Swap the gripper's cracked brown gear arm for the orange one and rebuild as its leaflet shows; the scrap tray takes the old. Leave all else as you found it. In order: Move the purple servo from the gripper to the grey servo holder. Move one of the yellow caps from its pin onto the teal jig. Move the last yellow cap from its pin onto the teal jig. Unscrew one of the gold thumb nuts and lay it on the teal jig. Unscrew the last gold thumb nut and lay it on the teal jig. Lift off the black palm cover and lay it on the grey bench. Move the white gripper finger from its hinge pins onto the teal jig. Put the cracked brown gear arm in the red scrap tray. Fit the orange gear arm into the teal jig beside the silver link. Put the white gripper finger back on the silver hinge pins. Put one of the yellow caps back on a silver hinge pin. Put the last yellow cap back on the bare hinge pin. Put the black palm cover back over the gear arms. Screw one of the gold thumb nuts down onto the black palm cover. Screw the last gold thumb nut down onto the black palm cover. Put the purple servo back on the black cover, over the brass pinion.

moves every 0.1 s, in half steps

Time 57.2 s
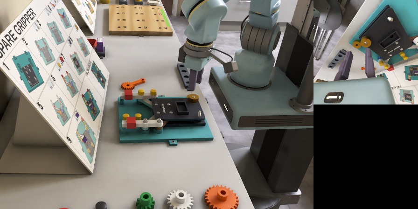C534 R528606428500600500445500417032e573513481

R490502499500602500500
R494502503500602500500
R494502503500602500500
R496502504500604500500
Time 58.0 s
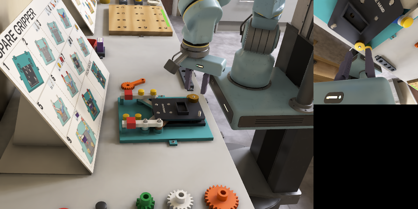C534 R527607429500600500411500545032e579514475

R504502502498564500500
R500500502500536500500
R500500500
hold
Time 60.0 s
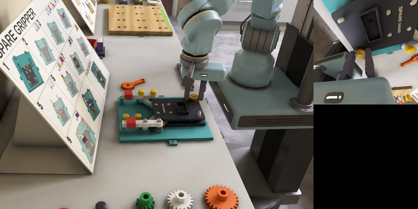C534 R527613426500600500400500492025e575516474

R503504490500392500500
R505504489500392500500
R507504491500392500500
R509502493500392500500
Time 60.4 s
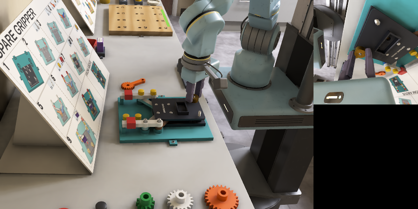C534 R528613424500600500436500423025e570516476

R511502495500392500500
R512502497500390500500
R512502501500392500500
R512502503500390500500
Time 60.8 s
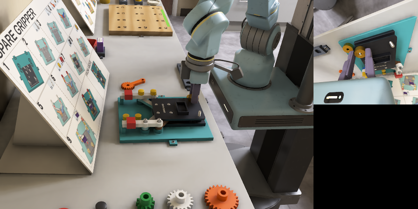C534 R530613423500600500511500401025e567515479

R513502505500390500490
R511502507500392500500
R509502509500394500500
R507502509500392500500
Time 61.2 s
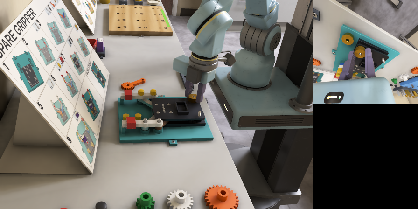C534 R532613424500600500580500439025e563515483

R505502511500392500500
R503502512500392500500
R501502512500392500500
R499502512500392500500
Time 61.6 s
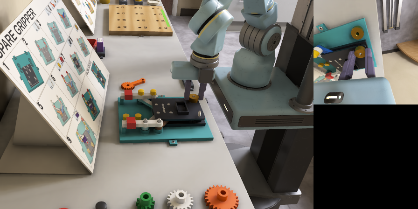C534 R533613427500600500599500516025e559515487

R495502513500392500500
R495502511500392500500
R493502509500394500500
R491502507500394500500
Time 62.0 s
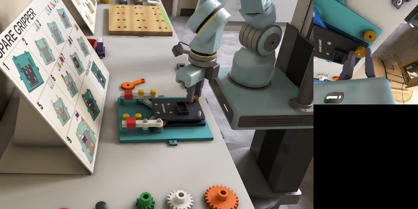C534 R532613429499600500558500582025e554516492

R489502505500392500500
R488502503500394500500
R490502501500410500500
R492502501500432500500
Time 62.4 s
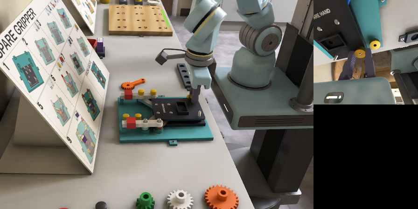C534 R529613429499600500491500600025e548518495

R496502500500462500500
R498502500500486500500
hold
hold
R500502500500500500510
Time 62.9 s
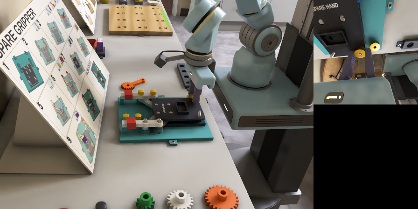C534 R529613429499600500479500598025e547518496

R500502500500500500507
hold
hold
R502500502500514500500
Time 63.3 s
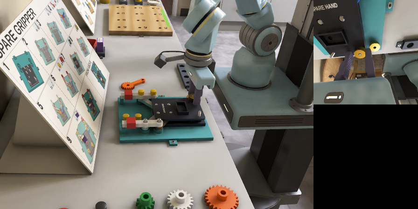C534 R529613430499600500479500598032e547518496

R505500506500538500500
R507500505500566500500
R510500501500590500500
R514500496500602500500
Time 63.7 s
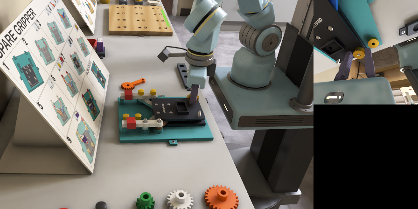C534 R531613430499600500525500597032e551517495

R513500494500606500500
R513500492500608500500
R511500489500608500500
R507500487500608500500
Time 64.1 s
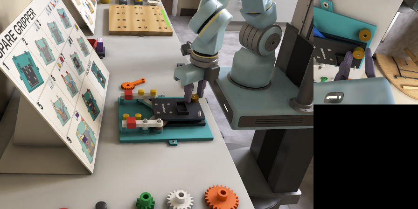C534 R533613429500600500587500550032e557515490

R504500485500608500500
R502500486500606500500
R498500484500606500500
R494500487500606500500
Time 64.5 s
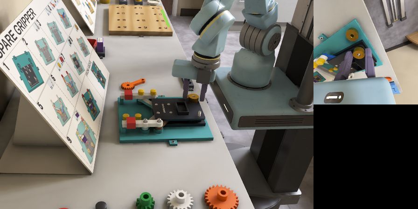C534 R533613425500600499596500472032e562515486

R492500487502608500500
R491500489500606500500
R489502489500606500500
R487500493500606500500
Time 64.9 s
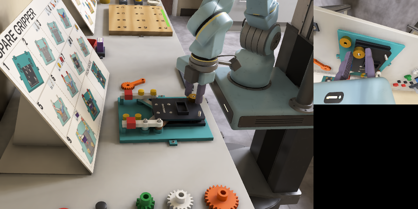C534 R532613423500600499555500417032e565515481

R485500496500608500500
R484500500500608500500
R486500502500608500500
R487500506500606500500
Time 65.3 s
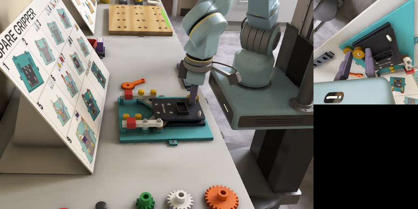C534 R528613423500600500468500405032e568516477

R487500508500606500500
R489500509500606500500
R491500511500606500500
R496500515500608500500
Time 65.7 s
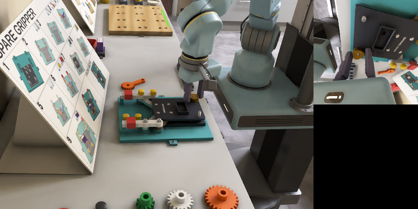C534 R526613424499600500414499449032e572516474

R498500514500606500500
R500500514500606500500
R502500514500606500500
R504500514500596500500
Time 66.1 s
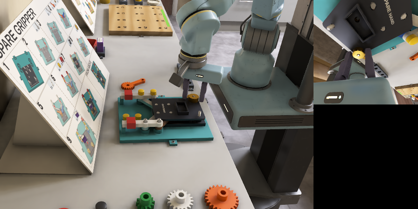C534 R526613427500600500403500526032e577516472

R505500509500578500500
R507500505500552500485
R506500499
R506500497500504500500
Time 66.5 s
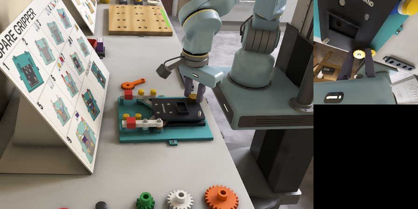C534 R527613429500600500428500570026e580516471

hold
R498500498500486502500
R496500496500462500500
R495500494500434500500
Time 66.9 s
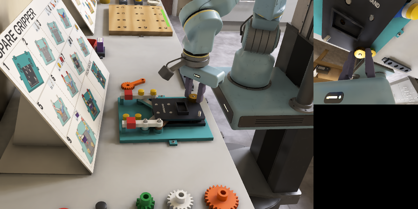C534 R527613428500600500420500560025e579516471

R495500491500410500500
R497500490500396500500
R499500490498394500500
R501500490498392500500
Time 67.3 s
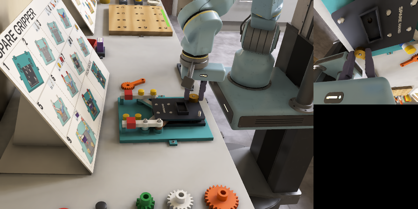C534 R527613426500600500400500492025e574516474

R503502490500392500500
R505502491500392500500
R507502493500392500500
R509502495500392502500
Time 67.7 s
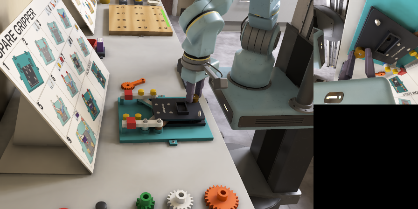C534 R528613424500600499430500429025e570516477

R510502497500394502500
R510502499500392500500
R510502501500392500500
R510502503500394500500
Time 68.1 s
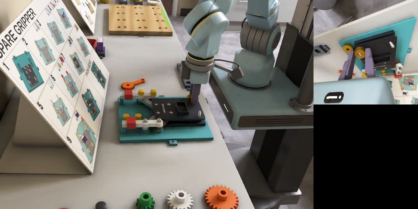C534 R530613423500600500502500400025e566515480

R511502505500392500500
R509502507500392500500
R507502509500392500500
R505502511500394500500
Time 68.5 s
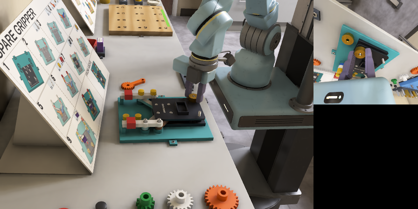C534 R532613424500600500574500432025e563515484

R503502512500394500500
R501502512500394500500
R497502512500394500500
R495502511500394500500
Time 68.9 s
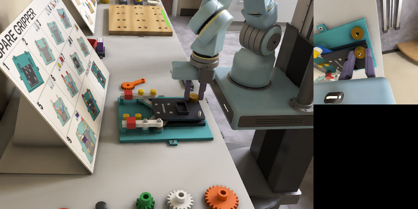C534 R533613427500600500599500516025e559515488

R493502511500394500500
R491502509500392500500
R491502507500394500500
R489502505500394500500
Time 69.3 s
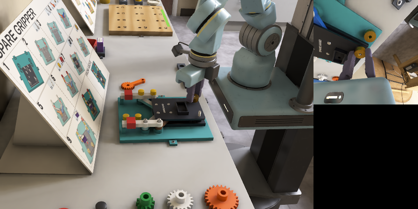C534 R531613429499600500557500582025e554516492

R488502503500392500500
R488502501500404500500
R490502501500422498500
R494502499500448498500
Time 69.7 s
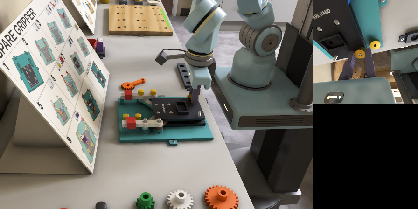C534 R530613430499600500496500600025e548518496

R496502500500476500500
hold
hold
R500502500500500500510
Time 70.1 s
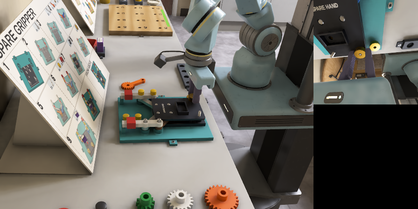C534 R529613429500600500479500598025e547518496

R500502500500500500507
hold
hold
R502500502500514500500
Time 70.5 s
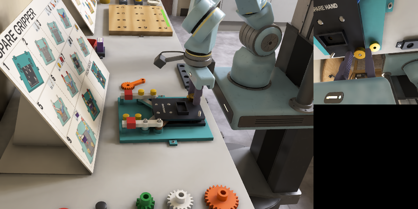C534 R529613430500600500479500598032e547519496

R505500506500538500500
R507498505500566500500
R510498501500590500500
R514500496500602500500
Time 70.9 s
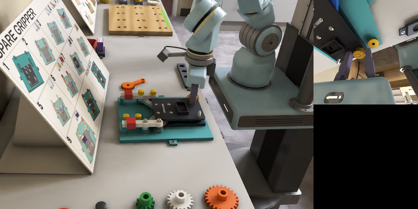C534 R530613430500600500525500597032e551516495

R513500494500606500500
R513500490502606500500
R511500489502606500500
R507500487500606500500
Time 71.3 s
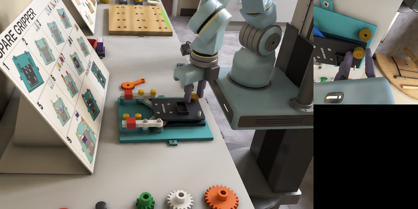C534 R533613429500600500581500558032e557515490

R505500487500608500500
R500500486500606500500
R498500484500608500500
R496500486500608500500
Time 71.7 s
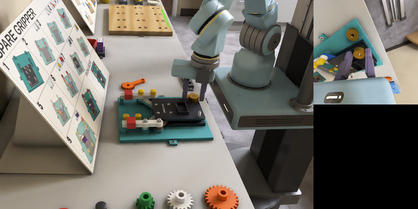C534 R533613426500600499598500482032e561515486

R494500487502606500500
R491500489502604500500
R487502491500606500500
R485502494500608500500
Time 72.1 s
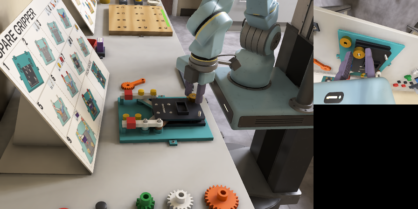C534 R531613423500600499547499412032e565515481

R485500496500608500500
R486500500500606500500
R486500502500606500500
R486500504500606500500
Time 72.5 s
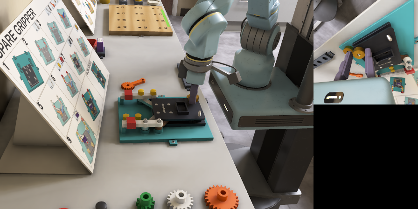C534 R528613423500600499468499405032e568516477

R487500508500606500500
R489498511500606500500
R491500513500608500500
R495500513500606500500
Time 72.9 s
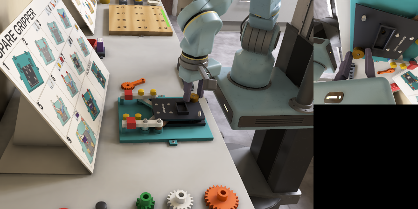C534 R526613425499600499410499457032e572516475

R498500514500606500500
R500500514500606500500
R502500514500606500500
R503500512500596500500
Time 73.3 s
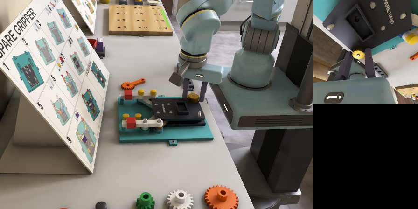C534 R526613428499600500407499536032e577516472

R505500509500578500500
R507500505500552500485
R506500499500522500500
R504500498
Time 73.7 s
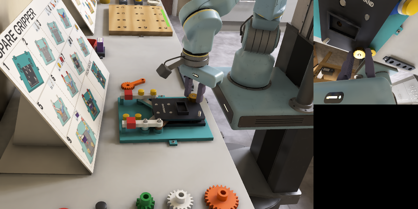C534 R527613429499600500428500569027e580516471

R500500500500500500500
R498500498500486500500
R496500496500460500500
R495500494500434500500
